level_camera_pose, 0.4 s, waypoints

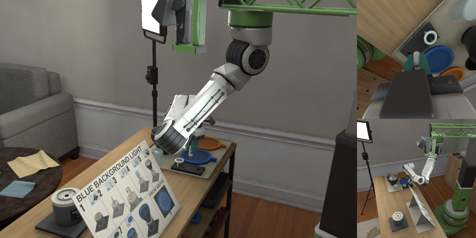R 69 690 1401, -8 99 7, -57 -10 81, 18. Base. Camera 1608, 0 36 93, 100 -1 0
R517672600492599507443490581018 B500500500

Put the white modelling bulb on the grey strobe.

R488666598470591527425460552015
